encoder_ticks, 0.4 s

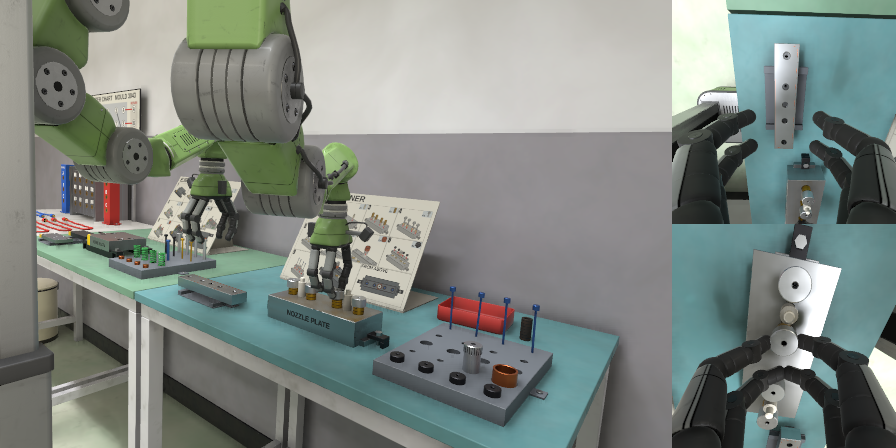R joints -27 1 46 55 134 127 -30, 490 7 59, 1 -1 -100, -98 -21 -1, 22, tips 18 -19 146, 18 19 146, -18 5 142, -18 -5 142. L joints 22 -26 74 63 123 144 -78, 431 336 129, 0 0 -100, 100 0 0, 60, tips 18 38 147, 18 -38 147, -18 -38 147, -18 38 147. Torso joints 832. Base. Camera -198 -546 299, 78 62 -12, 63 -78 6
1741,2058,2568,2675,3576,3489,1705,22,18,-19,146,18,19,146,-18,5,142,-18,-5,142,2295,1756,2891,2761,3452,3684,1156,60,18,38,147,18,-38,147,-18,-38,147,-18,38,147,832,0,0,2048

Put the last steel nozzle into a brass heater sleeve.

1740,2059,2560,2676,3581,3479,1711,7,18,4,136,18,-15,129,-18,-12,132,-18,11,133,2295,1756,2890,2761,3452,3684,1156,60,18,38,147,18,-38,147,-18,-38,147,-18,38,147,832,0,0,2048
